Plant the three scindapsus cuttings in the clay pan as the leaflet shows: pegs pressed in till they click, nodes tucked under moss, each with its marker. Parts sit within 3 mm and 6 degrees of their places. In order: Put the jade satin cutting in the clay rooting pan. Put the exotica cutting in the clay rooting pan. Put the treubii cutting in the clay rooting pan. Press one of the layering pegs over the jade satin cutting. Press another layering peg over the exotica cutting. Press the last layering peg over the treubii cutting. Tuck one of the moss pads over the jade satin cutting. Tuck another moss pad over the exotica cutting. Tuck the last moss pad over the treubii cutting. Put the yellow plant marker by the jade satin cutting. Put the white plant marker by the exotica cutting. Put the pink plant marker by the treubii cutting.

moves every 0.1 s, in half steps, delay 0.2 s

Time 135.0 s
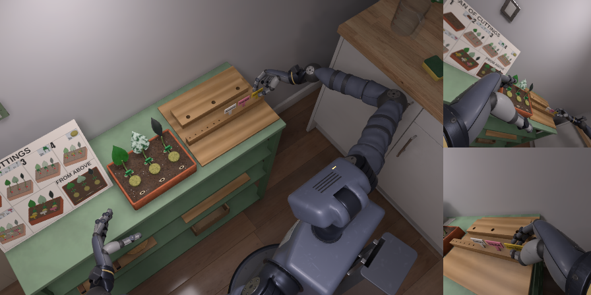C562 R545851498436562455442500582008t515534624i524558625m506557625r490540566l479539559e649801451 L436809349561519577579494439096t515512623i521394624m504394625r487393622l472396602e481857288

Rt500504500i500495500m500496500
Rt500501500i500499500m500500499
Rt500505498i499498499m500498499r500500499
Rt501510496i498496498m499496498r500500497l500500498
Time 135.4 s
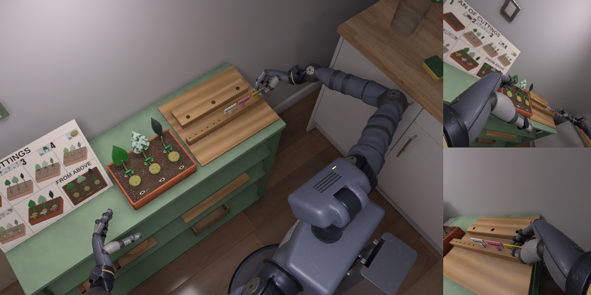C562 R545850498436562455442500582000t515537625i524553626m506553626r490540566l479539559e649801451 L436809349561519577579494439096t515512623i521394624m504394625r487393622l472396602e481857288

Rt501513495i498495497m499495497l501500497
Rt501511496m499495497r500500497
Rt501512496i499494497m500494497r500500497l501501497
Ri499493498r500500497
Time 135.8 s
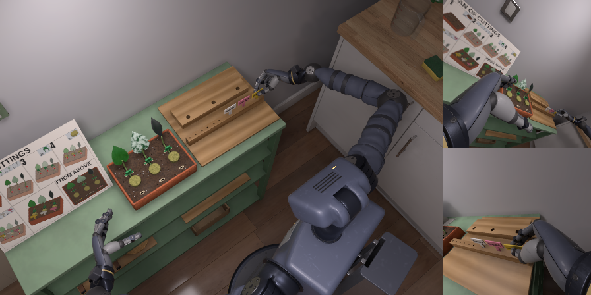C562 R545851498436563455442500582000t515539624i523553625m506553625r490540564l479539558e649801451 L436809349561519577579494439096t515512623i521394624m504394625r487393622l472396602e481857288

Rt501511496r500500497l500500498
Rr500500497l500500498
R500496500
R500480500r500501497l500501498
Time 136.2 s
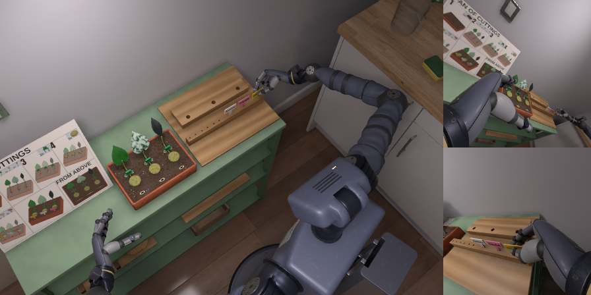C562 R545851498436563455442500582000t515539624i524552625m506553625r490540561l479540555e649801451 L436809349561519577579494439096t515512623i521394624m504394625r487393622l472396602e481857288

R499462498
R498452492
R490450482r500501499l500501499
R473464454
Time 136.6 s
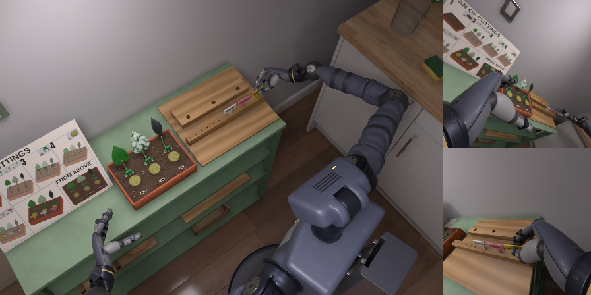C562 R545847498436562455442500582000t515539624i524552625m506553625r490540558l479540552e650800451 L436809349561519577579494439096t515512623i521394624m504394625r487393622l472396602e481857288

R458482425
R449490409t502512496r499501499l500501499
R446490406
R442492407
